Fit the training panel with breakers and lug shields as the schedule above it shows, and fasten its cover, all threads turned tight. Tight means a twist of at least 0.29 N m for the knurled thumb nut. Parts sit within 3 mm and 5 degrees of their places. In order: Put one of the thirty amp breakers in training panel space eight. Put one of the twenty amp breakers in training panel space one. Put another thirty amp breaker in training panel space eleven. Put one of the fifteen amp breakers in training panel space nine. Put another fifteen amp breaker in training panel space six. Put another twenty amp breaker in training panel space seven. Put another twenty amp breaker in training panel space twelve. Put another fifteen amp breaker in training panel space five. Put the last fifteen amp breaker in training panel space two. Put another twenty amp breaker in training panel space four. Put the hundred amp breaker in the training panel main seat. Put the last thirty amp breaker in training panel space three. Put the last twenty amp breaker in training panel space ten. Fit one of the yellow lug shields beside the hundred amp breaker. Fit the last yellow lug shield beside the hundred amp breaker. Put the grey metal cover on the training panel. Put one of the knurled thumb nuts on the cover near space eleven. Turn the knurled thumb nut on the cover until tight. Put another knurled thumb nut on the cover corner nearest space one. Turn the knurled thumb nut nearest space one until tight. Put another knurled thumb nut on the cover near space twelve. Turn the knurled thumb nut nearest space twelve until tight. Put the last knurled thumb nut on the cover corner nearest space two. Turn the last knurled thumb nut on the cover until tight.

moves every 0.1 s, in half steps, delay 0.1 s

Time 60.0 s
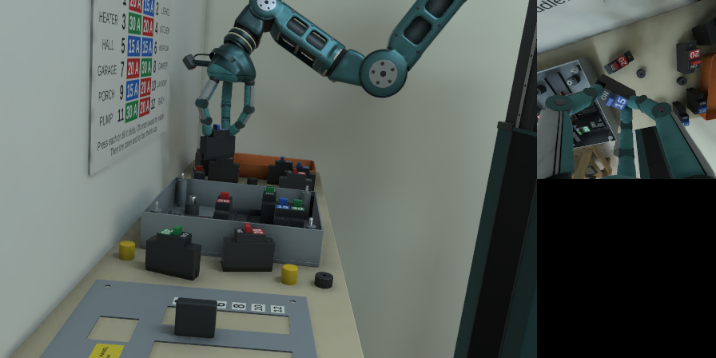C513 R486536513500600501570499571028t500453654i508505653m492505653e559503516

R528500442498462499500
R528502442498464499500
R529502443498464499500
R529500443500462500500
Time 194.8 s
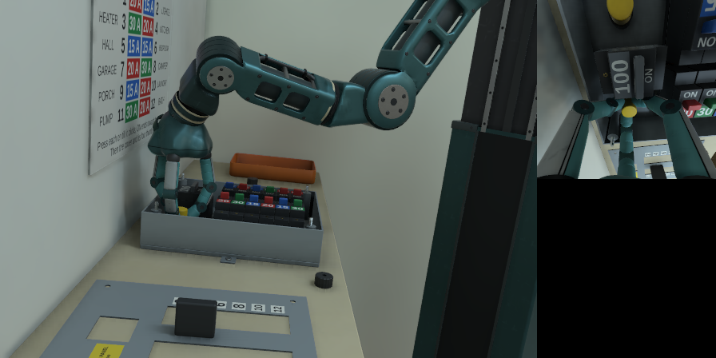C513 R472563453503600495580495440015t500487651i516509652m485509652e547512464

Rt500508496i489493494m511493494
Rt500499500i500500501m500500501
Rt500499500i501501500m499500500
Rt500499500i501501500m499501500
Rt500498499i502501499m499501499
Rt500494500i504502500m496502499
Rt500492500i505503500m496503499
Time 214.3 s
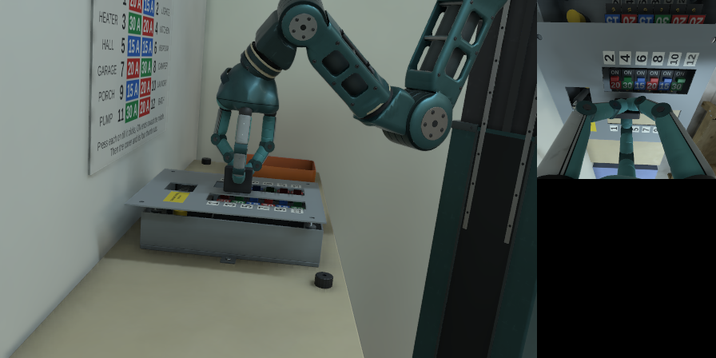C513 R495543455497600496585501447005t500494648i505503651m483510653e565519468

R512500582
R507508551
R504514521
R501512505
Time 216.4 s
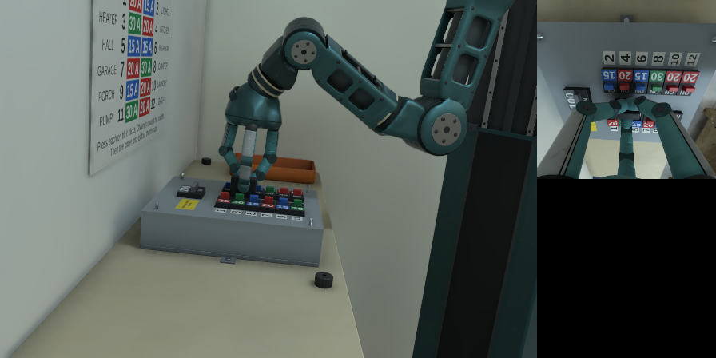C513 R497551467495600497585503447005t500494647i505503651m483510653e573521473

Rt500482504i515508501m498501499
Rt500481505i517510502m495503500
Rt500483504i518511503
Rt500494502i509505502
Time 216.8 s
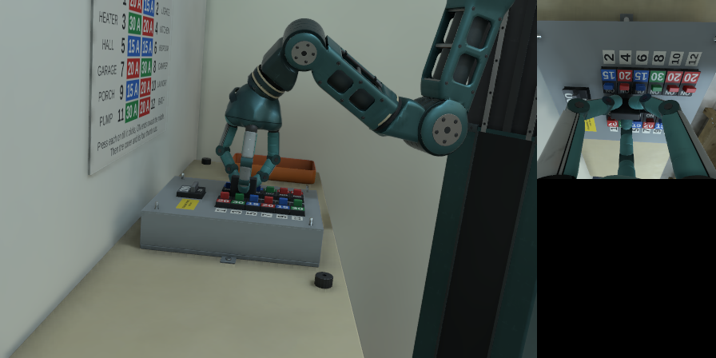C513 R497551467495600497585502447028t500477652i518510651m480512652e573521473

Rt500499501i502501501
hold
Rt500501500m501500500
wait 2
R500474500
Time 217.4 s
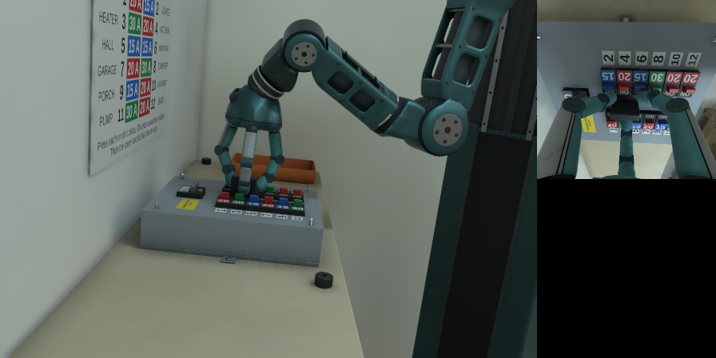C513 R497551468495600497585502447035t500474653i522513653m478513653e573521473

R504452493
R521458464501494498500
R541474431503490499500
R554488413503488499500
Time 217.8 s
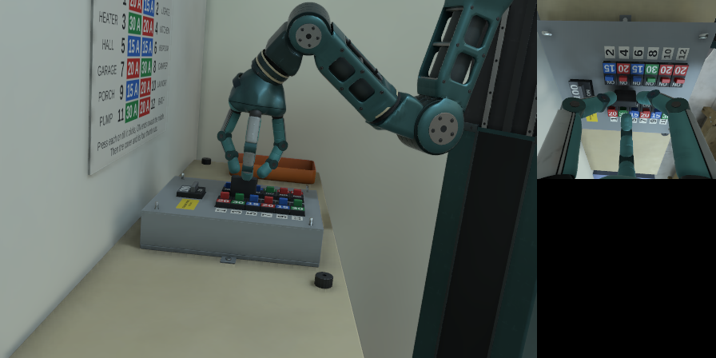C513 R500544463495600497586502449035t500474653i522513653m478513653e572521471

R557496408501486498500
R557500408500484496500
R557502408500486496500
R557502408501486498500
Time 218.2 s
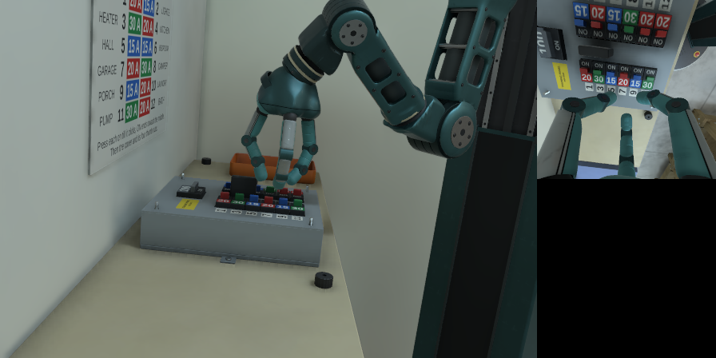C513 R512543443497600499591503459035t500474653i522513653m478513653e576521468

R557502408501486498500
R555510412499486497500
R549526422500484496500
R529560452500484496500
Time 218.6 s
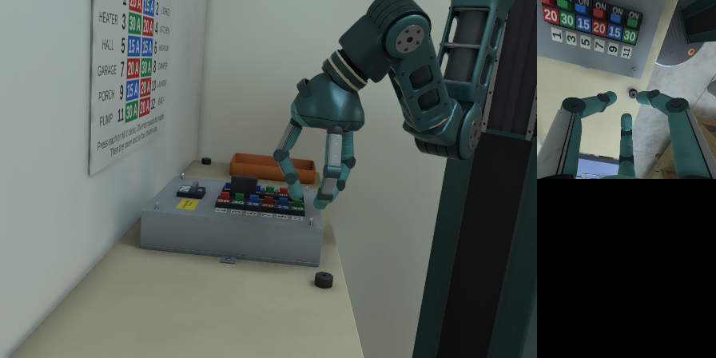C513 R524545424498600499595502469035t500474653i522513653m478513653e577521463

R507584484499486497500
R500578500499490497500
R500554504498494499500
R499530502
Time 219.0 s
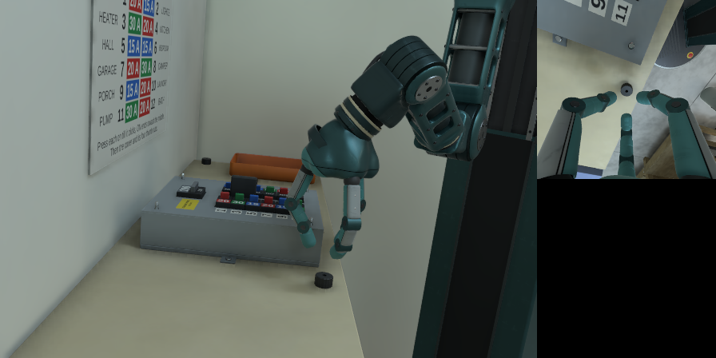C513 R527560419500600500597500477035t500474653i522513653m478513653e580522467

R500512500500498500500
hold
hold
R499500502
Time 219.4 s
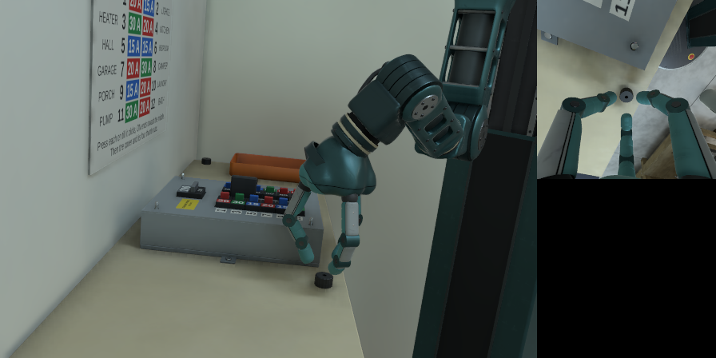C513 R527562419500600500598500479035t500474653i522513653m478513653e581522468

hold
R500500500
hold
R500508500
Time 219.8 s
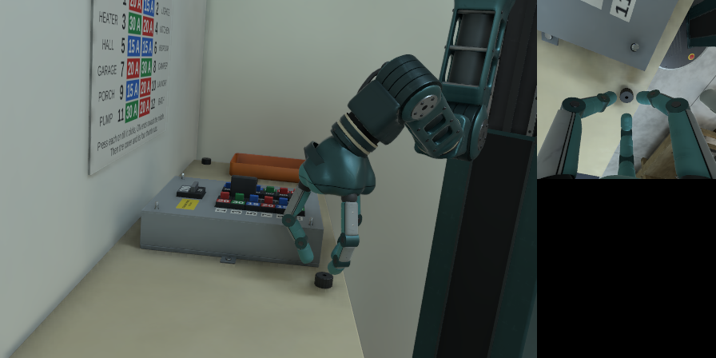C513 R527563420500600500598500479035t500474653i522513653m478513653e581522468

R500522500
R500530500
R500530500
R500524500
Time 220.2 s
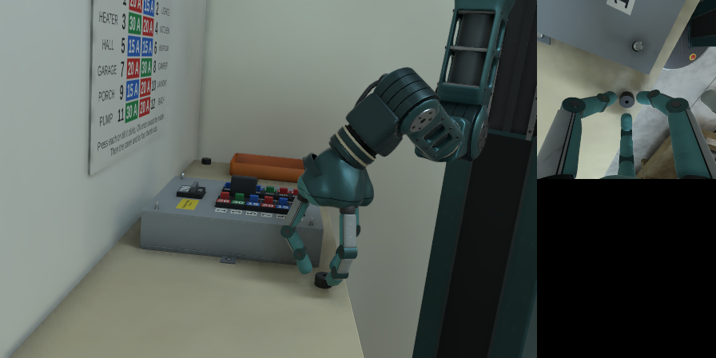C513 R527568419500600500598500479035t500474653i522513653m478513653e581522469

hold
hold
hold
Rt500504500i497498500m503499500
Rt500509500i492496500m507496500
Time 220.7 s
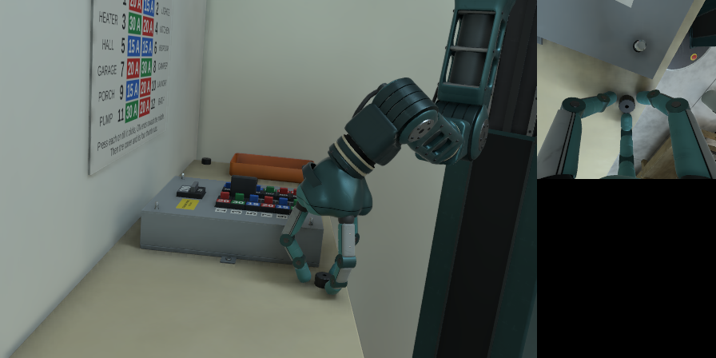C513 R527569419500600500598500479033t500475653i522513653m479512653e581522469

Rt500506500i493496500m505497500
Rt500506500m505497500
Rt500502499i498499499m502499499
Rt500507497i492496496m507496496
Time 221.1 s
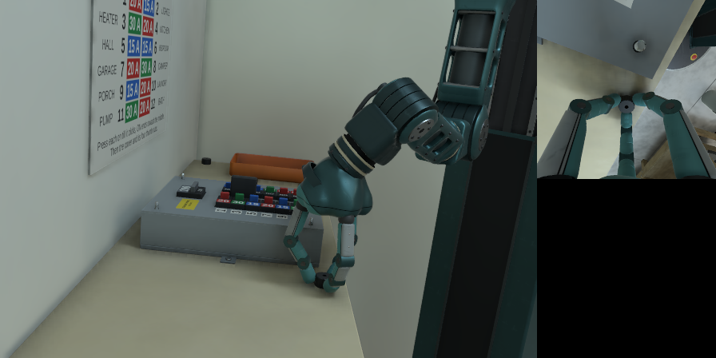C513 R527569419500600500598500479022t500482653i517510653m483510653e581522469

Rt500511494i486492492m513492492
Rt500514493i483490490m516491491
R500496500t500511495i486492493m513493494
R500474500t500509496i489494494m510494495
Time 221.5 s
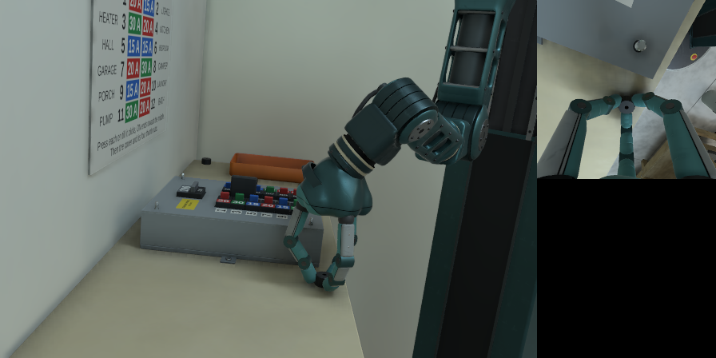C513 R527569419500600500598500479019t500483652i516509652m485509652e581522469

R500446500
R500416500
R499398502500496500500i488493494m511494495
R498402511500484500500t500510495m512493494
